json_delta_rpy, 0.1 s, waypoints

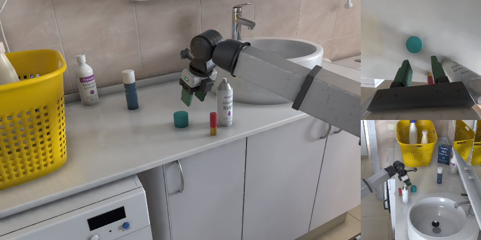R 696 392 109, 38 8 -92, 20 -98 0, 44. Camera -31 768 441, 82 -37 -45, -44 -90 -6

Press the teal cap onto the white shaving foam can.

{"arm": {"position": {"x": 28.7, "y": 19.0, "z": -21.5}, "rotation": {"roll": -0.4, "pitch": 2.2, "yaw": 1.1}, "grip": 0.78}}
